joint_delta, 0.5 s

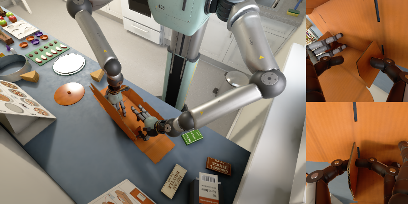R joints 84 12 -118 87 -68 -14 87, 519 -93 889, 14 -16 -98, 19 97 -14, 0, tips 0 -12 128, 23 82 143, 0 4 130, -23 77 145. L joints 69 49 -105 89 -23 21 11, 536 112 919, 10 -75 -66, 54 60 -60, 45, tips 0 32 129, 23 -98 133, 0 -31 131, -23 -95 135. Torso joints 869. Base. Camera 817 382 1672, -48 -32 -81, -59 81 3

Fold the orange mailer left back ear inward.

R490469489469479501512500t500519486i500496503m500473477r500501500 L571519452410329686589501t500501500i500494494m500499500r500496496 B500500500
